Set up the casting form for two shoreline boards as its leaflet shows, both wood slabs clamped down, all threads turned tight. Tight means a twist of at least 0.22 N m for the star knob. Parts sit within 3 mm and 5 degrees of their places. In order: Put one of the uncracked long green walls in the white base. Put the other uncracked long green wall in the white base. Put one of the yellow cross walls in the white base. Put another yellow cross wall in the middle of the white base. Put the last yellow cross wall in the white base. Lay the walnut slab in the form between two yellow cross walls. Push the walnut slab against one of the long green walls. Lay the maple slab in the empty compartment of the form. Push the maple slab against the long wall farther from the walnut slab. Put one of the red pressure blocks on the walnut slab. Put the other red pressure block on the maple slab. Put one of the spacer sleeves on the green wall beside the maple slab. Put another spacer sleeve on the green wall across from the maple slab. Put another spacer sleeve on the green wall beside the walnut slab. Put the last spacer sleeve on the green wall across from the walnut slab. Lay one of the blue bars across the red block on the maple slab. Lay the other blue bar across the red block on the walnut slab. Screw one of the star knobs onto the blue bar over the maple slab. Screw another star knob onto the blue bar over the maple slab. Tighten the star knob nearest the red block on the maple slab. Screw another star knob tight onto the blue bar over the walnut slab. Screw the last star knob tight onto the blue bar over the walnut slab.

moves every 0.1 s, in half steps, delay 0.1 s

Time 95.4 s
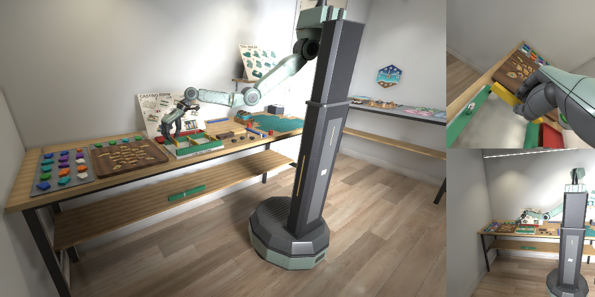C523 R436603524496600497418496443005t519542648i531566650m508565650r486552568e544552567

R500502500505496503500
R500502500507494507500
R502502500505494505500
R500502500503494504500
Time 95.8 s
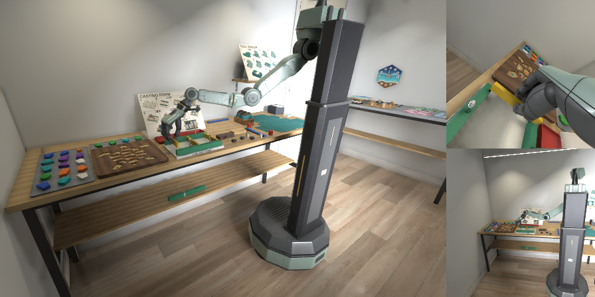C523 R436604524493600501420495441005t519542648i531566650m508565650r486552568e545552566

R500506500
R500510500500500502500
R502508502
R502504502
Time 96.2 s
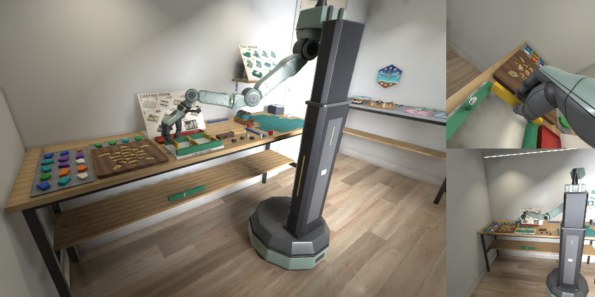C523 R436606524492600501421494439005t519542648i531566650m508565650r486552568e545553566

R500502500
R498502498
R498504498
R500506500
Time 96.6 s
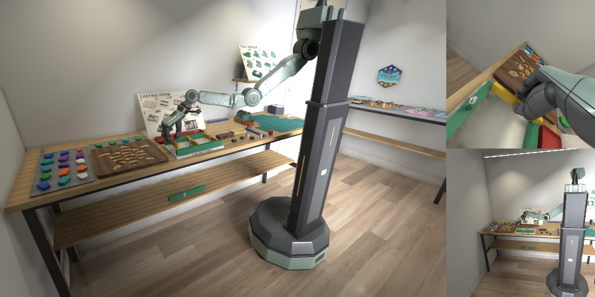C523 R436606524492600501421494439004t519542648i531566650m508565650r486552568e545553566

hold
R502500502t499517494i499493497
hold
hold
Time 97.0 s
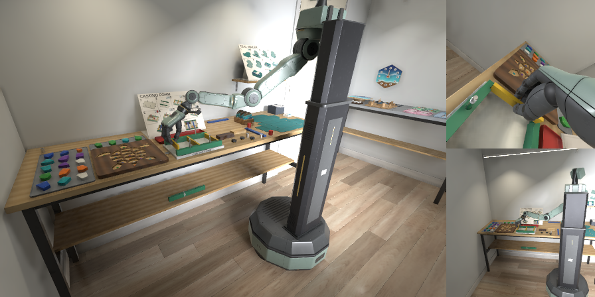C523 R436607524492600501421494439005t519542648i531566650m508565650r486552568e545553566

R500498500497500496500
R498498500495500493500
R496496501495500493500
R498494500497500494500
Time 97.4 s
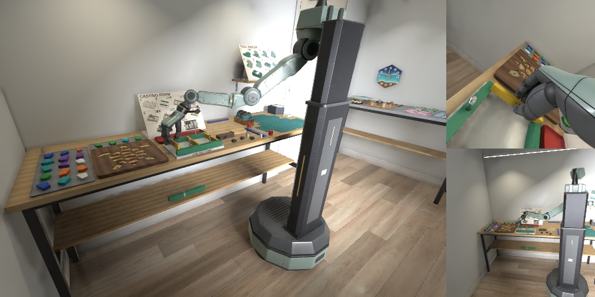C523 R436607524495600499421495439005t519541648i531566649m508565650r486552568e544552567

R500496500
R498498502
R498498500
hold
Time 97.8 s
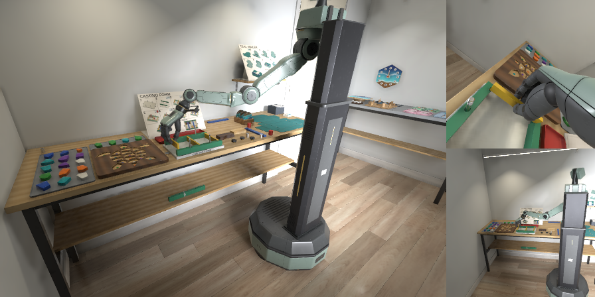C523 R436606524497600498420496439005t519541648i531566649m508565650r486552568e542550567

R500500498
R502500498
hold
R504498499
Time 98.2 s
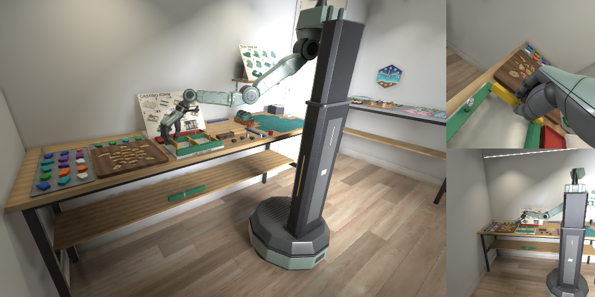C523 R436606524497600498420496439005t519541648i531566649m508565650r486552568e542550567

hold
R502500502
hold
R500500502
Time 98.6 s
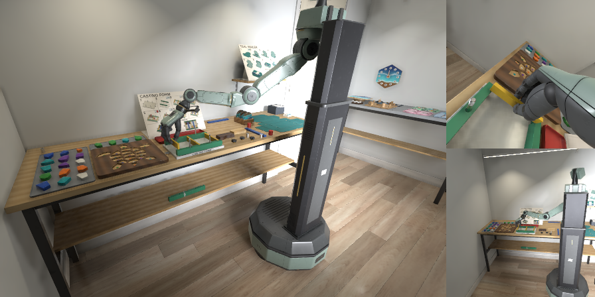C523 R436606524497600498421496439005t519541648i531566649m508565650r486552568e543550567

hold
R498500502
hold
R498498500
Ri498494498m499488494
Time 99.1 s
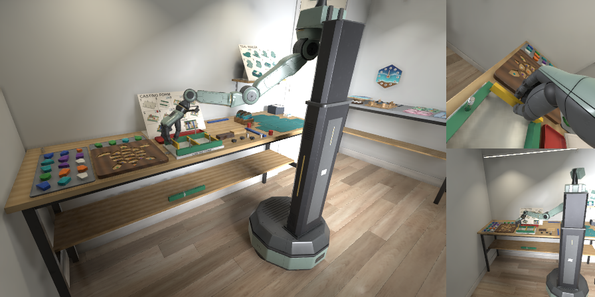C523 R436606524497600498420496439005t519541648i531566649m508565650r486552568e543550567

R502500498
R502504500
R502506500
R500504500
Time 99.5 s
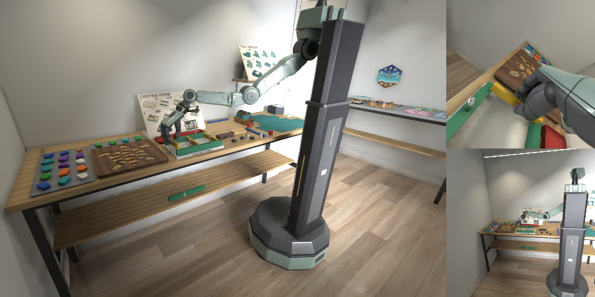C523 R436607524497600498421496439005t519541648i530566650m508565650r486552568e543550567

R500502500
hold
hold
R500514500502500502500
R500528498504502501500
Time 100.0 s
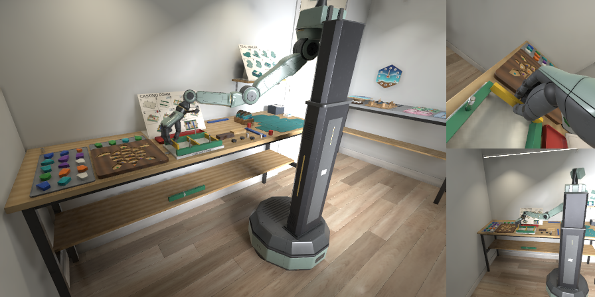C523 R436607524497600498421496439005t519541648i530566650m508564650r486552568e543550567

R502526498504502501500
R500516498
R500510500
R500506502
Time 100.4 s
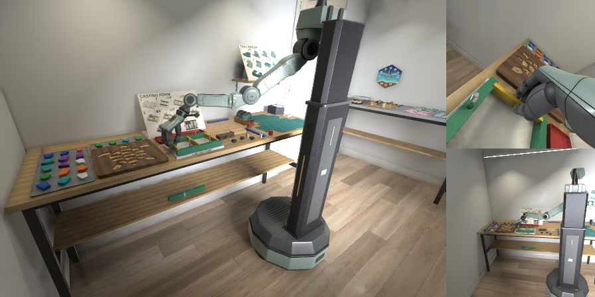C523 R436613524496600501420497440005t519541648i530566650m508565650r486552568e543550566

hold
hold
R500502500t500509498i500497499m499494497
R500500500t500499500i500499500m500499500
Ri500501500m500501500
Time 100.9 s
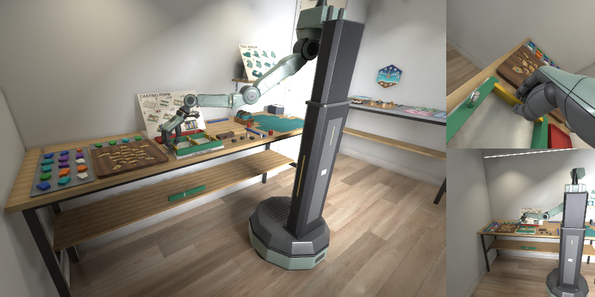C523 R436613524496600501420497440005t519541649i530566650m508565650r486552568e543550566

hold
Rt500500499i500502500m500501500
Rm500501500
Rt500495500i500505500m500505500r500500501
